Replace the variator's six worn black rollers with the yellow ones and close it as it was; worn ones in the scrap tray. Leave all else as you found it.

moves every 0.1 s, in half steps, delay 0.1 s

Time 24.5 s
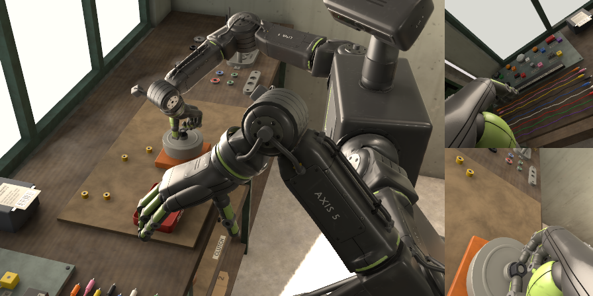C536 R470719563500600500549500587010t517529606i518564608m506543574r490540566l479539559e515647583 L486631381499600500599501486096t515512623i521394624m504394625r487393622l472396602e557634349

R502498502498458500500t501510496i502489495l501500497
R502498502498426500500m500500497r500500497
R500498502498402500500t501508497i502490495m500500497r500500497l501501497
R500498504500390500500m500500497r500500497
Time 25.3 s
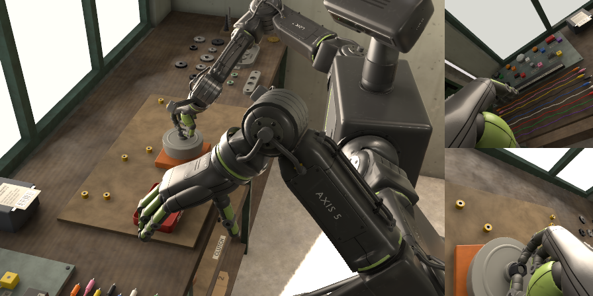C536 R470719564500600500432501573006t518532606i518562608m507543567r490540559l479540554e531640598 L486631381499600500599501486096t515512623i521394624m504394625r487393622l472396602e558633349

R498498502500394500500m500500497r500501498l500501498
R500498500500408500500
R500500500498418500500
R500500500498428500500m500501499r499501499l500501499
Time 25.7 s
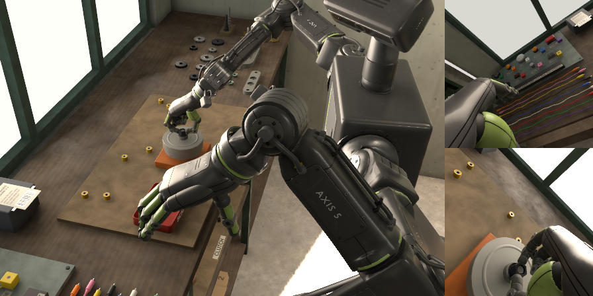C536 R470719565501600500400501499006t518532606i518562608m507543564r491541557l479541551e550642609 L486631381499600500599501486096t515512623i521394624m504394625r487393622l472396602e558633349

R500500500500440500500
R500500498500448500500e502484500
R500500500500448500500m500501500r500502499
R500500500500448500500e500518502
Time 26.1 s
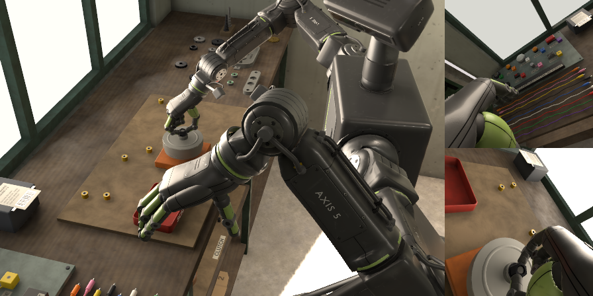C536 R469719565501600500409501458006t518532606i518561608m507544563r490542556l478541551e551639609 L486631381499600500599501486096t515512623i521394624m504394625r487393622l472396602e557633349

R500500500500446500500e500540504
R500500500500444500500
R500500500500442500500
R500500500500436500500
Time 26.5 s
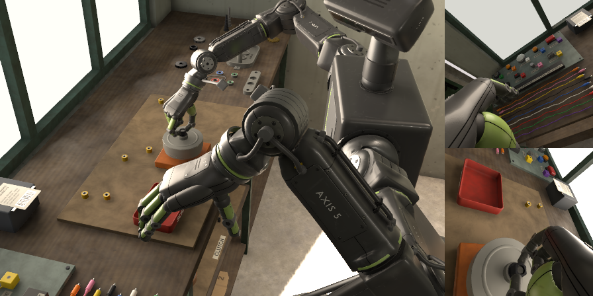C536 R469719565501600500429501429007t518532606i518561608m507545563r490543556l478541551e551645609 L486631381499600500599501486096t515512623i521394624m504394625r487393622l472396602e558633349

R500500500500420500500
R500500498498404500500
R502500498498394500500e421518456
R502500498500388500500
